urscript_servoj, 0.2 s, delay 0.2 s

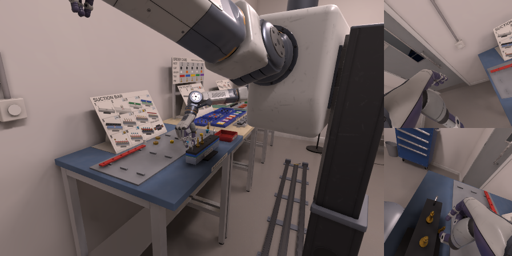R joints 59 35 -76 90 100 -65 -40, 469 -59 921, -25 1 -97, 3 100 0, 16, tips 15 25 124, 15 68 126, 6 43 74, -10 40 66, -22 39 59. L joints 157 73 -101 122 98 -115 70, 353 353 1378, 0 0 -100, -88 -48 0, 96, tips 15 12 123, 21 -106 124, 4 -106 125, -13 -107 122, -28 -104 102. Torso joints 782. Base. Camera -115 624 1257, 62 -74 -28, -77 -64 1
servoj([1.0297, 0.6190, -1.3194, 1.5707, 1.7448, -1.1266, -0.7061]) # right
rq_move(213) # right
set_thumb([0.015, 0.025, 0.124]) # right
set_index([0.015, 0.068, 0.126]) # right
set_middle([0.006, 0.043, 0.074]) # right
set_ring([-0.010, 0.040, 0.066]) # right
set_little([-0.022, 0.039, 0.059]) # right
servoj([2.7481, 1.2704, -1.7662, 2.1279, 1.7134, -2.0100, 1.2246]) # left
rq_move(0) # left
set_thumb([0.015, 0.012, 0.123]) # left
set_index([0.021, -0.106, 0.124]) # left
set_middle([0.004, -0.106, 0.125]) # left
set_ring([-0.013, -0.107, 0.122]) # left
set_little([-0.028, -0.104, 0.102]) # left
set_torso([0.782])
set_base([0.000, 0.000, 0.0000])

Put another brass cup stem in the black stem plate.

servoj([0.9727, 0.5905, -1.3370, 1.5031, 1.7148, -1.0849, -0.7705]) # right
rq_move(214) # right
set_ring([-0.010, 0.040, 0.065]) # right
set_little([-0.021, 0.039, 0.059]) # right
servoj([2.7479, 1.2709, -1.7663, 2.1289, 1.7133, -2.0098, 1.2251]) # left
